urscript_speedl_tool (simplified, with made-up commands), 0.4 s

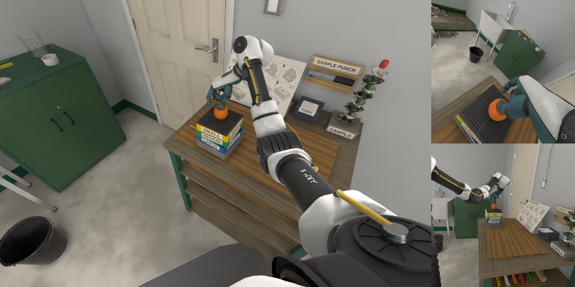R 17 457 586, -5 99 -9, -97 -2 25, 0, tips 16 46 122, 21 83 125, 6 36 74, -12 50 118, -21 39 60. Base. Head -24 49. Camera 694, 0 76 65, 100 0 0

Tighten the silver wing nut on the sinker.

speedl(in_tool([-0.002, 0.012, 0.006, -0.08, -0.01, 0.95]), a=5)
rq_move(255)
set_thumb([0.000, 0.000, 0.000])
set_index([0.000, 0.000, 0.000])
set_middle([0.000, 0.000, 0.000])
set_ring([0.000, 0.000, 0.000])
set_little([0.000, 0.000, 0.000])
set_base([0.000, 0.000, 0.000])
set_head([0.00, 0.00])
